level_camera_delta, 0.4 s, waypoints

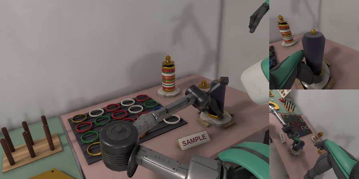R 446 142 713, 1 100 0, -81 1 58, 96, tips 15 -12 123, 21 106 124, 4 106 125, -13 107 122, -28 104 102. L 300 467 753, 58 81 9, 6 7 -100, 66, tips 18 -13 126, 24 -97 125, 3 -90 126, -10 -41 66, -21 -39 59. Base. Camera 507, -4 41 91, 100 9 0

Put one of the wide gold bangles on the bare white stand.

R500500500 L500500500500500500497t500499500m500501500r500500500l500500500
